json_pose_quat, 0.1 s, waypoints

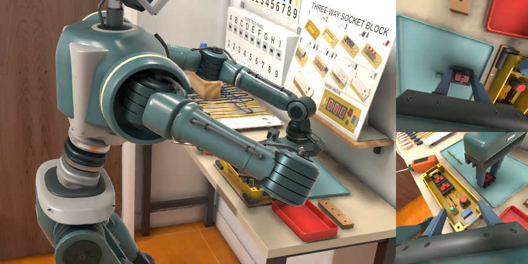R 408 -54 57, 35 64 -69, 88 -47 0, 73. L 531 -12 25, 0 0 -100, -100 0 0, 43. Base. Camera -215 -1203 732, 33 86 -39, 94 -33 6
{"right": {"position": [0.408, -0.054, 0.057], "rotation": [0.201, -0.789, -0.471, -0.339], "gripper": 0.073}, "left": {"position": [0.531, -0.012, 0.025], "rotation": [0.000, 0.706, -0.708, 0.001], "gripper": 0.043}, "base": [0.000, 0.000, 0.000]}

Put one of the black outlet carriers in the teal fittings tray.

{"right": {"position": [0.408, -0.056, 0.049], "rotation": [0.194, -0.793, -0.473, -0.332]}, "left": {"rotation": [-0.001, 0.710, -0.704, 0.002], "gripper": 0.053}, "base": [0.000, 0.000, -0.001]}
